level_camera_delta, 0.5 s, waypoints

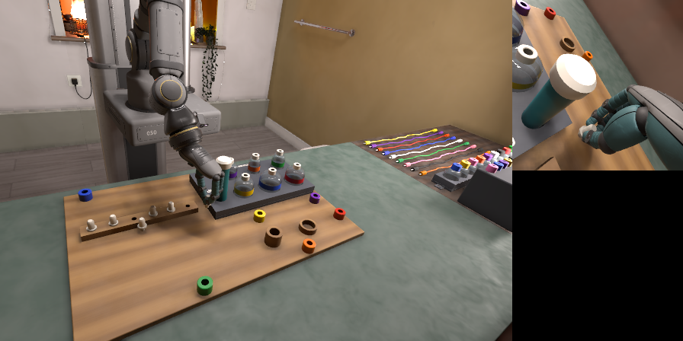R -53 365 481, 0 100 0, 80 0 -60, 3, tips 13 29 104, 18 48 105, 3 43 105. Base. Camera 1177, 7 51 86, 99 -13 0

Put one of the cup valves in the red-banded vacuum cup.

R633461525500476500497t502509497i499492497m500499499 B500500500
